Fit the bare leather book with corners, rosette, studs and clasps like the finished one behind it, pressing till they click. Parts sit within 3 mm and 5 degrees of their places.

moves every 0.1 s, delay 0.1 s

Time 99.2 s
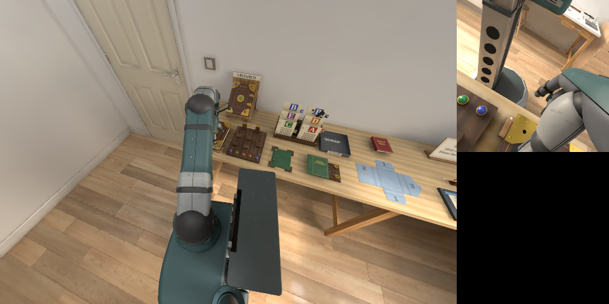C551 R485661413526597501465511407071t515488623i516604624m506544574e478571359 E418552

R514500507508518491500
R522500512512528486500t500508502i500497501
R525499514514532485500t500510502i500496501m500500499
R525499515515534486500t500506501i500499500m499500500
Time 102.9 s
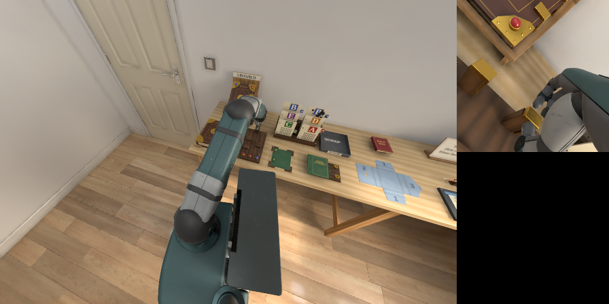C551 R549671446508600497532500595015t517526606i517568607m506543575e508571352 E418552

Rt501504500i501496500
Rt501505500
Ri501495500
Ri500495500
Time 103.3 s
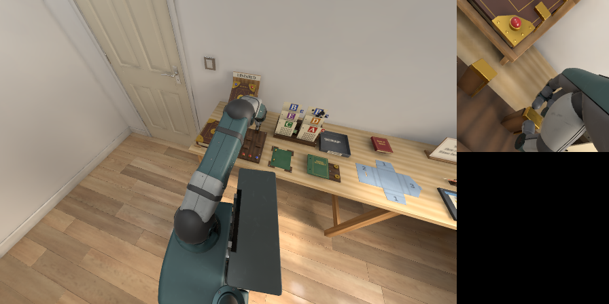C551 R549671446508600497532500595011t517528606i518566608m506543575e508571352 E418552

Ri500495500
Rt500497500i500495500
Rt500498500i500499500
Rt500506497i501494497m500500498
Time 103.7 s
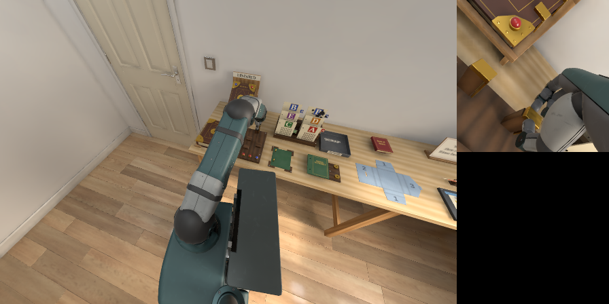C551 R549671446508600497532500595008t518529606i518560608m506543575e508571352 E418552

Rt501515493i502488492m500500497
Rt502521490i504483488m500500497
Rt502519490m500500497
Rt502521489i504480488m500500497
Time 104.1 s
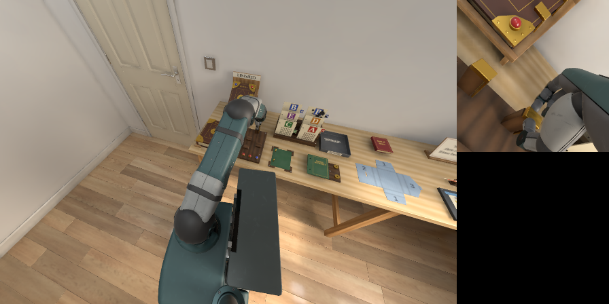C551 R549671446508600497532500595006t518531606i518560607m506543572e508571352 E418552

Rm500500497
Rm500500497
hold
Ri504480486m500500497
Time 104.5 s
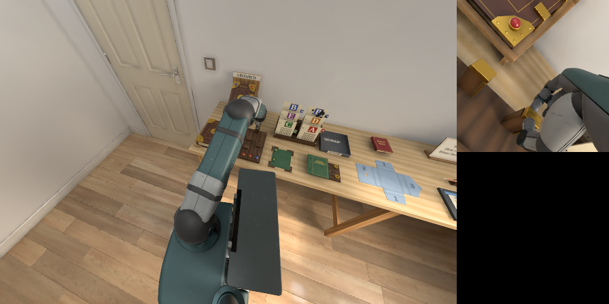C551 R549671447508600497532500595005t518532607i519560608m506544568e508571352 E418552

R500496500
R499491499m500500497
R498485494
R495482488501501500500
